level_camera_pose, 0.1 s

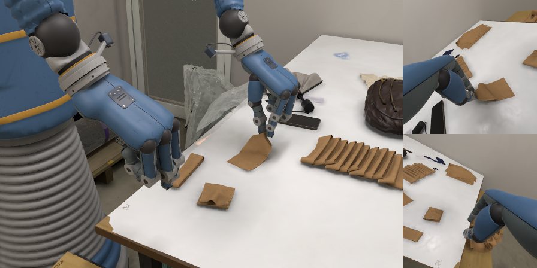R -93 455 676, 6 99 13, 87 1 -50, 14, tips 26 47 198, 28 104 200, 11 70 120, -18 65 107. L 197 542 1044, 2 100 -1, -82 2 57, 0, tips 27 -56 199, 32 -80 199, 11 -72 101, -18 -69 90. Camera 1411, 0 47 88, 100 0 0
R477614419506599513587501450014t500500500i500500500m500500500r500500500 L549635511502600499418502557000t500500500i500500500m500500500r500500500

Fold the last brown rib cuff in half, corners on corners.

R477614419507599513587501450014 L549621510501600499416501554000t501482495i502513495
